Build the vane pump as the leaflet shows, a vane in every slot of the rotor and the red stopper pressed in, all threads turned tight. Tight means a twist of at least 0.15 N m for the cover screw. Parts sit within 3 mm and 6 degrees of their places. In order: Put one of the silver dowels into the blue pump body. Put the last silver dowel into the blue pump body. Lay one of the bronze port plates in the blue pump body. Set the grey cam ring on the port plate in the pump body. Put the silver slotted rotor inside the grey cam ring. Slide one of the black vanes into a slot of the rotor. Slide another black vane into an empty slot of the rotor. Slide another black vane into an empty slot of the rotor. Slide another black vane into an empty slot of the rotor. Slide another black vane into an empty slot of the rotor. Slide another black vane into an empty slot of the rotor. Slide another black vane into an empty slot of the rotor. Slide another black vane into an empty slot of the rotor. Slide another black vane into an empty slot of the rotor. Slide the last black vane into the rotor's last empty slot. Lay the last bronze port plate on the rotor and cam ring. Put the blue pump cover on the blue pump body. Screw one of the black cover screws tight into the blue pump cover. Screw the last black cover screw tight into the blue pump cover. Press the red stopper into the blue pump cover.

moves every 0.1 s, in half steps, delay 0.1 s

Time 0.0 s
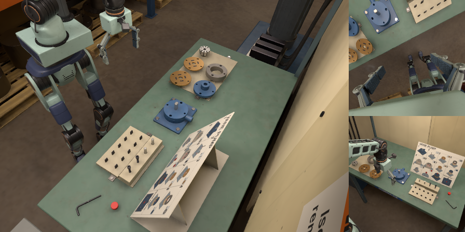C552 R457666456499600500431500428138e389558496

hold
B504501502
B514502509
B528504517
B541507525
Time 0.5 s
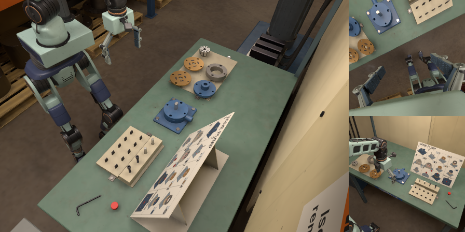C552 R461666456499600500432500426138e391558495

B551509531
B557510535
B560511537
B558511535
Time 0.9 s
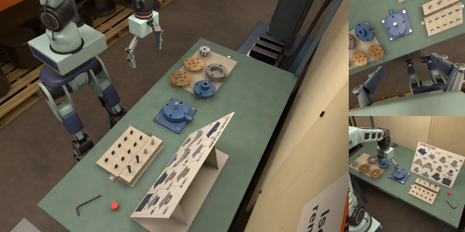C552 R485666453499600500440500420138e410558486

B553510532
B543508527
B532505520
B518503512
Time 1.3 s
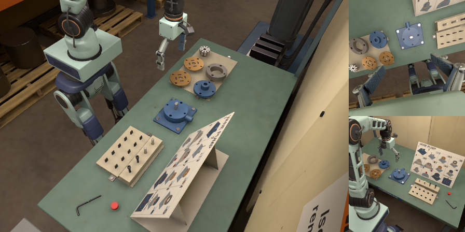C552 R509666452499600500447499415138e432558478

hold
hold
hold
hold
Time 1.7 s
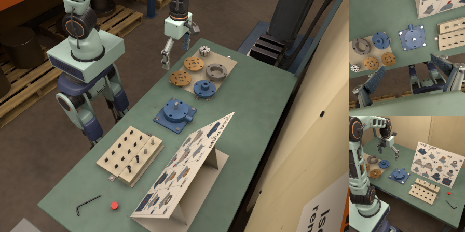C552 R512666453499600500448499414138e437558477

hold
hold
R498492494500500500460
R497488486500500500460
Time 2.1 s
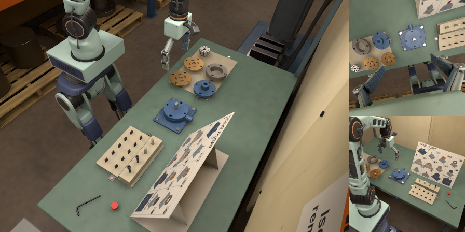C552 R512665452499600500448499414138e436558477

R489496466500500500460
R481510443500500500460
R476528424500500500460
R475540415500502500460
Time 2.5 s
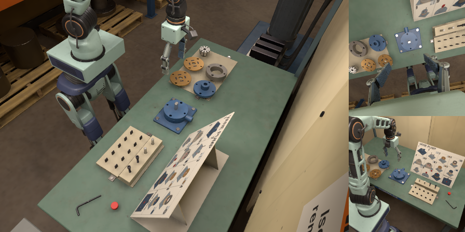C552 R509666443499600500449500414099e436558476

R473548412500502500460
R474548414499500498460
R475548415497500499462
R475550415
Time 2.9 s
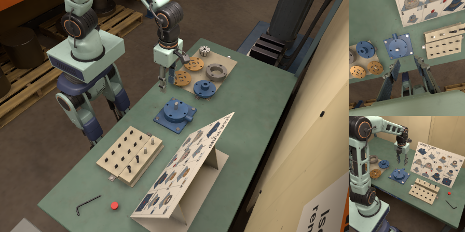C552 R502678422500600501448500415034e444561468

R475552415
R475550415
R474552414
R476554419499502498500
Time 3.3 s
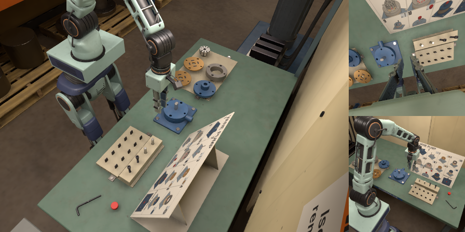C552 R497689404500600501448500415025e451567457

R477558427
R480558435
R484554452
R491548471
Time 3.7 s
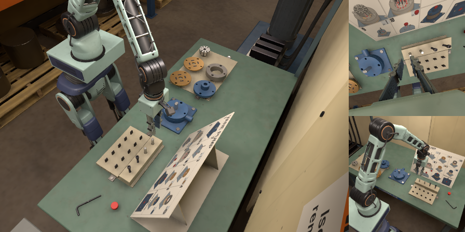C552 R492702390500600501447501415025e457574445

R498534490
R499522498498500501500
R500510500
hold
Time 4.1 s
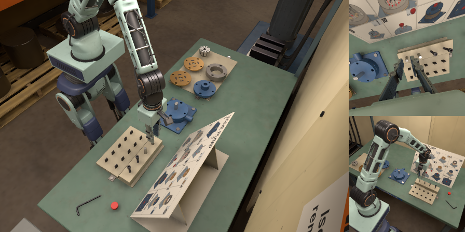C552 R492707388500600501447501415025e459577443

hold
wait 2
R500510504
R498520507
R500528504
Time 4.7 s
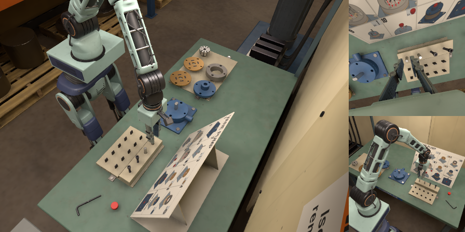C552 R492709389500600501447500415025e459577442

R501530502
R498526501
R500520500
R500512500
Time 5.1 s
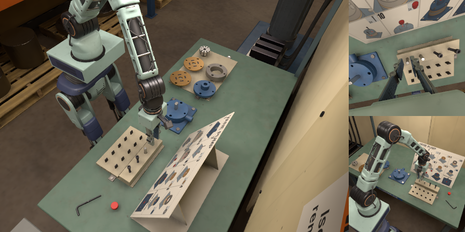C552 R492714389500600501447500415025e461579440

R500504500
hold
R500498500500500500475
hold
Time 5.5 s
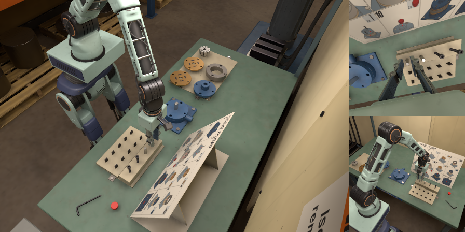C552 R492716389500600501447500415025e461580440

R500500500
hold
hold
hold
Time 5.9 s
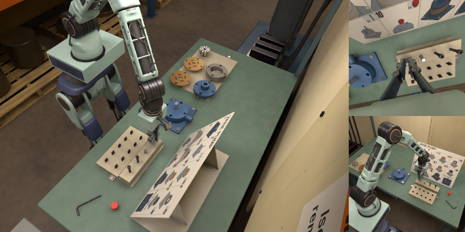C552 R492716389500600501447500415010e461580440

hold
hold
hold
R500488500
R500472500
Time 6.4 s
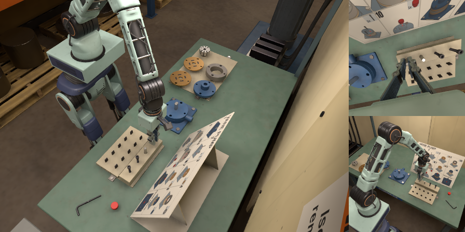C552 R492715389500600501447500415010e461580440

R500452500
R502440506
R510438522
R522444543
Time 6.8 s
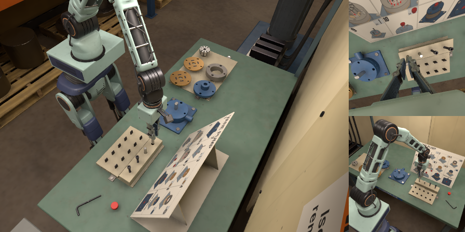C552 R492705390500600500447500415010e458576444

R537452565
R545462579
R547472587
R548480589
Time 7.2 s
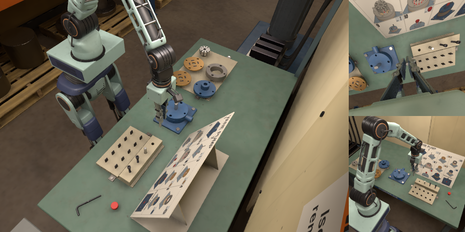C552 R500695405500600500447500415010e455569455

R549484591502500499500
R550484592
R550486592
R549492591
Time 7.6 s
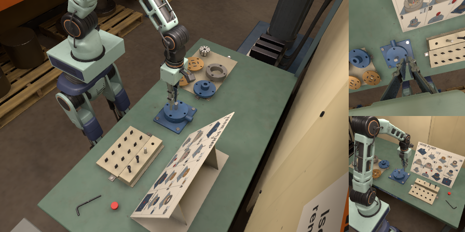C552 R511691425500600500447500415010e455567464

R546504583
R540514573
R528528552e527512520
R517536528
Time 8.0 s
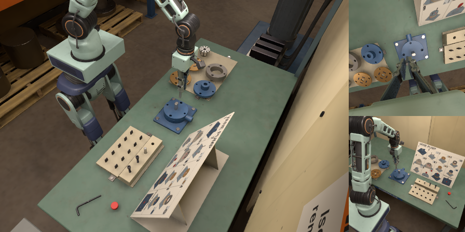C552 R521694443499600500447500415010e460568472

R506532511
R501522502
R500510500
hold
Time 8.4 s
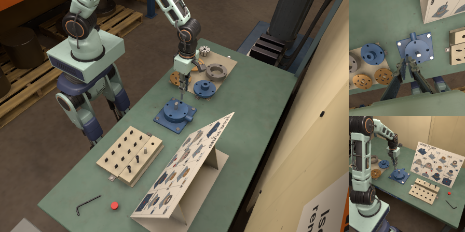C552 R522699444500600500447500415010e463570471

R500500500
hold
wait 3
R500512500
R500526500
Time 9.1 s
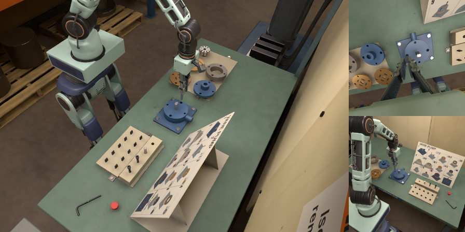C552 R522700444500600500447500415010e463570471

R498530501
R498526501
R500522500
R500520500
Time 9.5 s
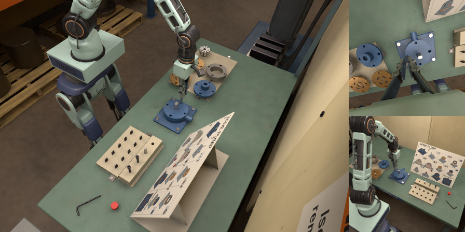C552 R521705444500600500447500415010e466572471

R500518500
R500514500
hold
hold
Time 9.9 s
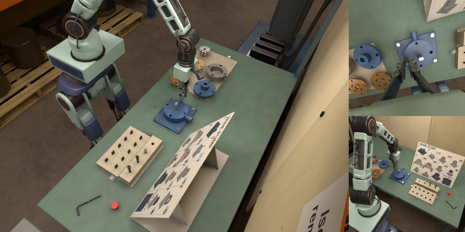C552 R521709444500600500447500415010e468573470

R500504500500500500515
hold
hold
hold
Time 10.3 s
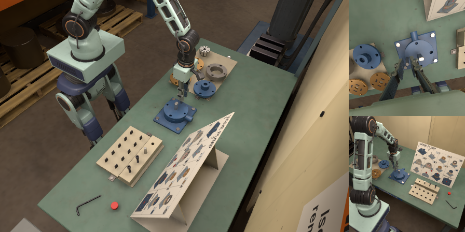C552 R521709444500600500447500415025e468574470

hold
hold
R500484500
R499470498
R495460491
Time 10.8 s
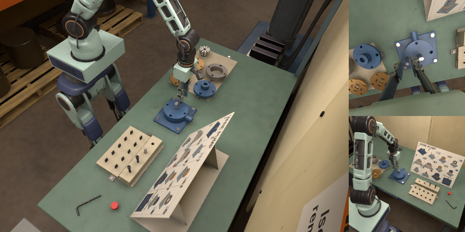C552 R522707444500600500447500415025e466572470

R489460481
R476464453
R460474427
R449486410
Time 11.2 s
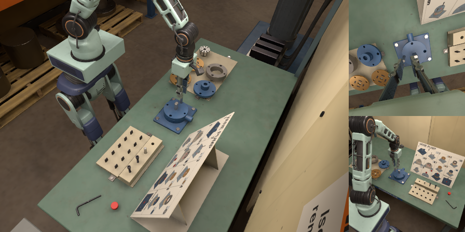C552 R518699437500600500447500415025e460569468

R448494406
R449498404
R446500403
R447504404
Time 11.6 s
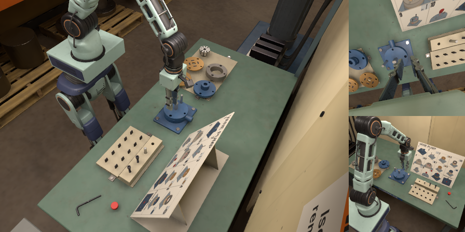C552 R508697419500600501447501415025e457569461

R447504404
R446504403
R447506404498500501500
R449512410
